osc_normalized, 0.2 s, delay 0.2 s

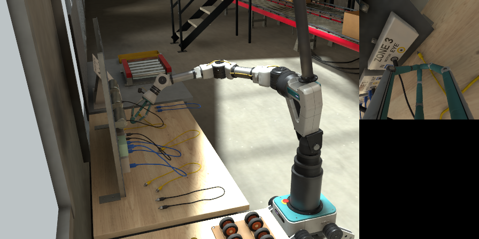R 869 -449 51, 71 22 -67, -64 -20 -74, 0, tips 0 -3 198, 4 4 199, -4 4 200. Base. Camera 1006 1560 986, -18 -88 -43, -97 23 -7

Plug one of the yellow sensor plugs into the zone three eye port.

[0.108, -0.011, -0.068, -0.015, 0.000, -0.182, 0.82, 0.000, -0.105, 0.019, 0.121, 0.067, 0.031, -0.121, 0.073, 0.031, 0.000, 0.000, 0.000]
